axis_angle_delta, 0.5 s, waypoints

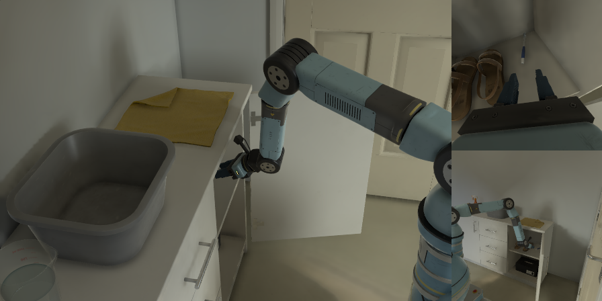R 862 -437 104, 83 -20 -51, -23 -97 0, 37. Camera 411 1043 1292, 23 -78 -58, -97 -25 -4

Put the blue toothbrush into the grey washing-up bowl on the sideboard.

position: 6.0 1.9 -4.4; rotation: 0.07 0.79 0.60 1.4
